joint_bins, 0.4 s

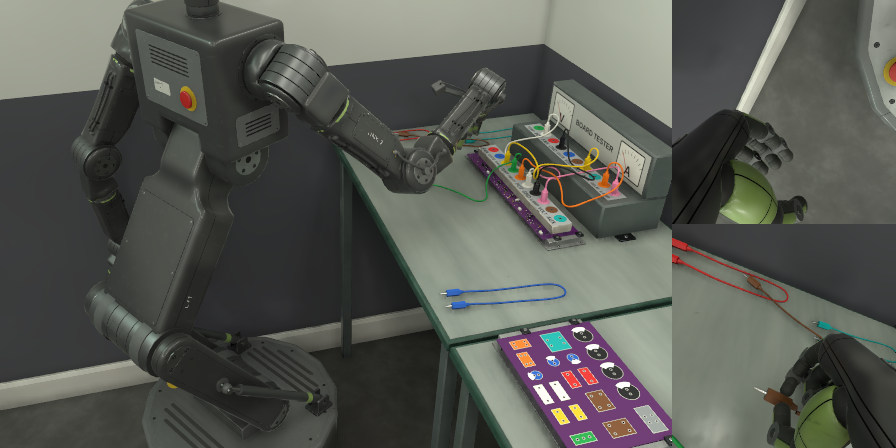R joints 38 22 -9 77 50 -89 -29, 555 -233 876, -15 7 -99, 76 65 -7, 2, tips 17 34 107, 18 56 108, 7 46 62, -11 43 56, -22 42 51. L joints -34 11 -1 44 9 -29 37, -161 303 439, -69 -32 -65, -40 -59 71, 36, tips 15 -21 124, 21 -72 126, 4 -73 125, -12 -73 122, -27 -75 109. Torso joints 445. Base. Camera -750 -1072 1668, 60 57 -55, 69 -73 -1

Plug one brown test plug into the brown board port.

128 128 128 127 128 128 128 0 128 128 128 128 128 128 128 128 128 128 128 128 128 128 128 128 128 128 128 128 128 128 97 128 128 128 128 128 128 128 128 128 128 128 128 128 128 128 128 118 117 103
